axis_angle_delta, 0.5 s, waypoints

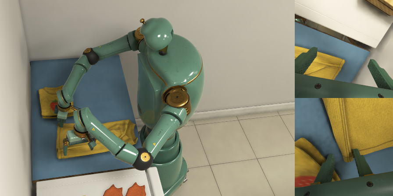R 559 -81 29, 13 -5 -99, 33 94 -1, 40. L 531 264 240, 14 2 -99, 99 10 14, 110. Base. Camera 666 1210 1620, -28 -62 -73, -94 31 10

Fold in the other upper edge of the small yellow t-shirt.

right position: 0.1 -0.1 -0.8; rotation: 0.96 0.27 -0.03 0.7
left position: 0.0 0.0 0.0
base: 0.0 0.0 0.0
